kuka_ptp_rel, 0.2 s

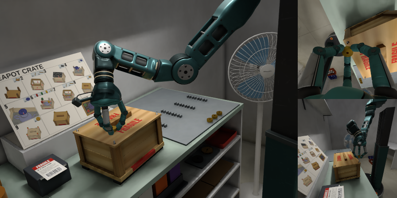R joints -64 39 77 42 -105 113, 235 480 220, 0 0 -100, 84 -55 0, 20, tips 0 -17 151, 15 9 151, -17 10 151. Torso joints 837. Base. Camera -505 752 619, 81 -46 -37, -53 -84 -11

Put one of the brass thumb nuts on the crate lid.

PTP_REL {A1 -0.07, A2 -0.71, A3 -2.76, A4 -0.58, A5 2.65, A6 -2.31}
GRIP(5.6)
SET_index({index_x -1.0, index_y 0.0, index_z 0.0})
